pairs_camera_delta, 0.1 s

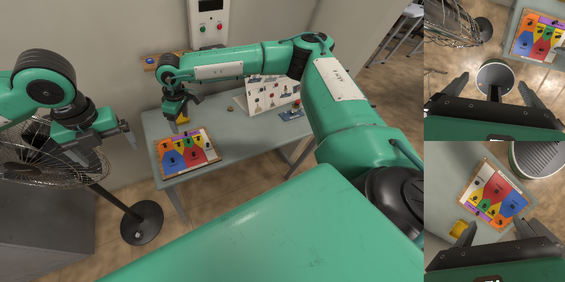R -118 -71 633, 0 61 79, -30 76 -58, 80. L -261 30 430, 0 62 79, 90 -34 27, 110. Camera 654, 0 -62 -79

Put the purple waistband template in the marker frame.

R: position x=-1 y=+0 z=-2 rotation rx=-0.3 ry=-0.1 rz=+0.1 | L: position x=-1 y=+0 z=+1
